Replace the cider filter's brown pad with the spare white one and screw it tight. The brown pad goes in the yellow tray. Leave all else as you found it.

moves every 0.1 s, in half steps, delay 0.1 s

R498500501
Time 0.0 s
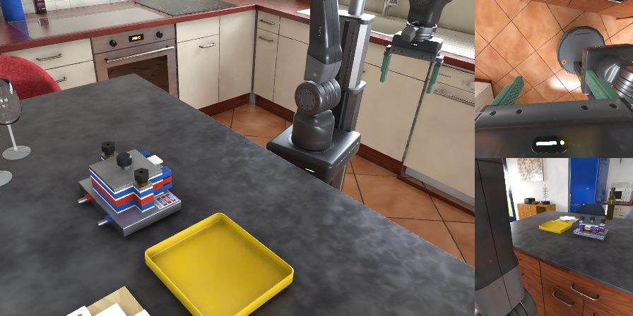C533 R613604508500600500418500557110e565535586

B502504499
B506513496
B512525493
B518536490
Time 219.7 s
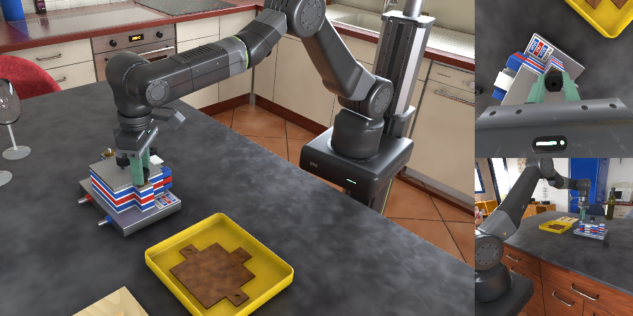C533 R452633434500600501480501402029e531551477

R504498503498612501500
R502498504500618500500
R502498504500618500500
R502498504498618501500
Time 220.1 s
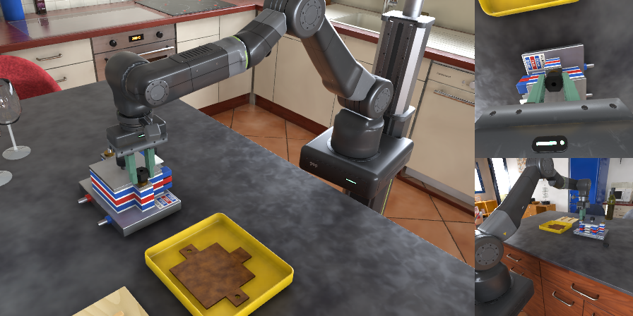C533 R452633434501600500415501448029e531551477

R502498504498618501500
R504498503500620500500
R504498503500620500500
R504498503500618500500
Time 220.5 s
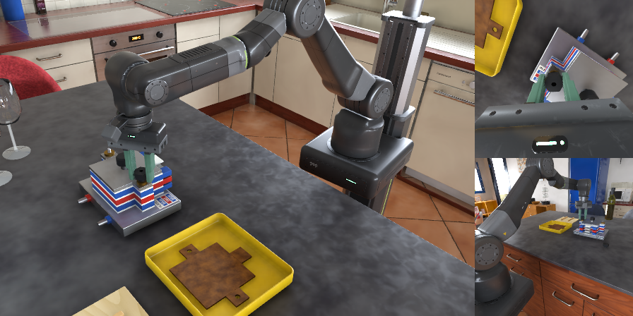C533 R452633434501600500405501532029e531551477

R504498503500618500500
R504498503500618500500
R504498503500618500500
R504498503500620500500
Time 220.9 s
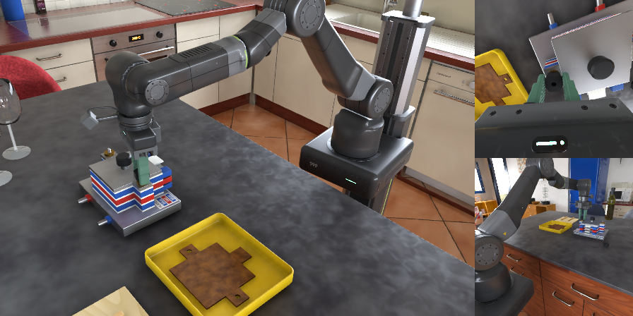C533 R452633434500600500463501593029e531551477

R504498503500620500500
R504498503500618500500
R504498503500618500500
R504498503500618500500
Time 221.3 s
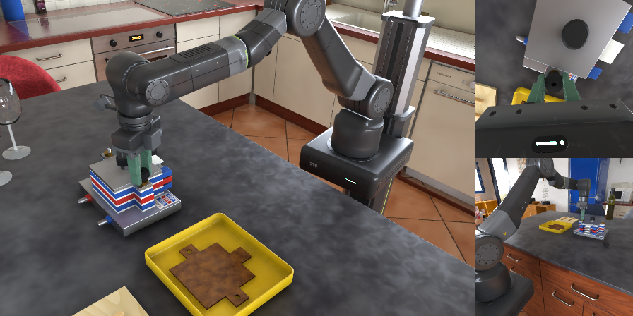C533 R452633434500600500547500588029e531551477

R504498503500618500500
R504498503500618500500
R504498503500618500500
R504498503500620500500
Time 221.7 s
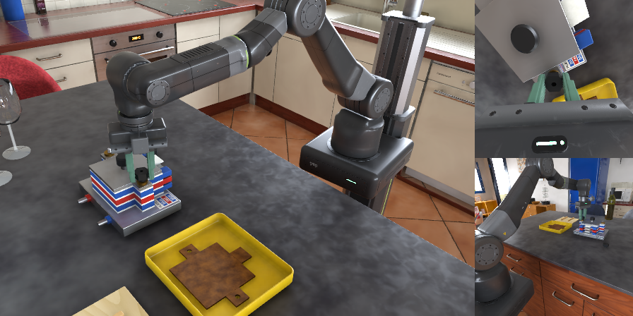C533 R452633434500600500598500520029e531551477

R504498503500620500500
R504498503500612500500
R503498501500574500500
R503498501500530500500
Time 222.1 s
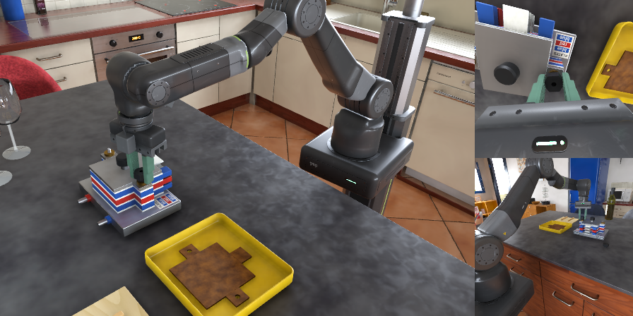C533 R452633434500600500582500443029e531551477

hold
hold
R504498503500500500514
hold
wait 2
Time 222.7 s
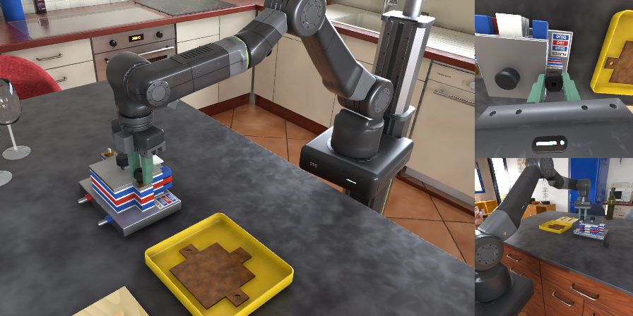C533 R452633434500600500578500438029e531551477

R501498502500496500500
R500498500500458500500
R502498499500412500500
R503498501500388500500
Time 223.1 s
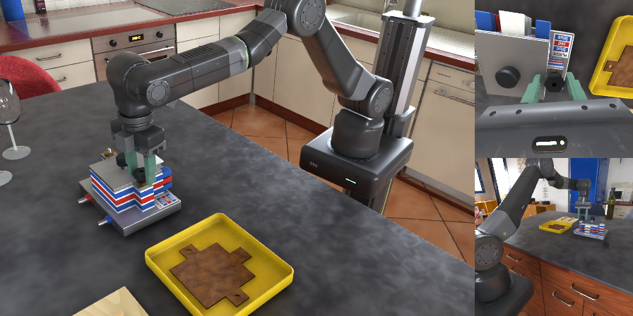C533 R452633434500600500585500448043e531551477

R503498501500384500500
R503498501500384500500
R503498501500384500500
R503498501500384500500
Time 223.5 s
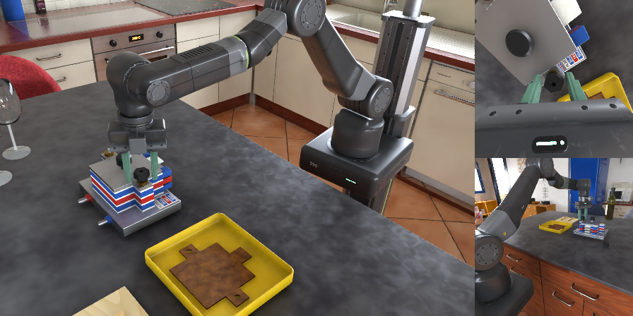C533 R452633434500600500595500530043e531551477

R503498501500384500500
R503498501500384500500
R501498502500384500500
R501500502500384500500
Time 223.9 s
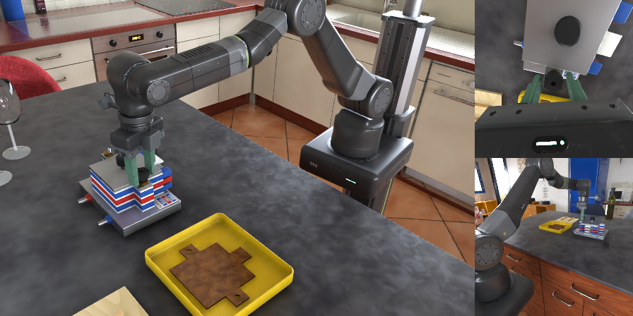C533 R452633434500600500538500592043e531551477

R503500501500384500500
R503498501500382500500
R503496501500382500500
R503498501500384500500
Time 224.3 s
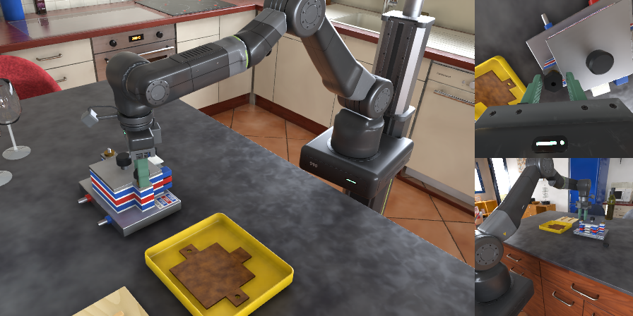C533 R452633434500600500454500589043e531551477

R503498501500384500500
R503498501501384502500
R503498501501384502500
R503498501500384500500
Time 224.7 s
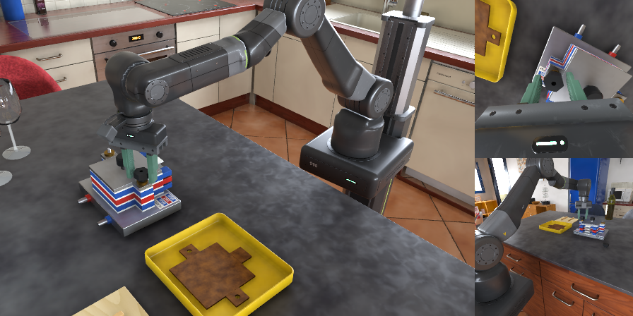C533 R452633434500600500402500522043e531551477

R501498502500384500500
R501498502500384500500
R503498501500384500500
R503498501500384500500
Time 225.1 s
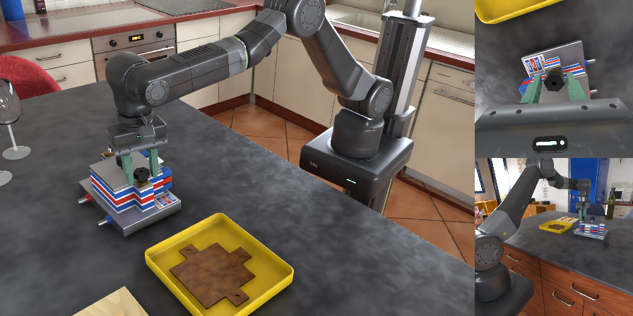C533 R452633434500600500421501439043e531551477

R503498501500388500460
R503498501500426500460
R503498501498472501460
hold
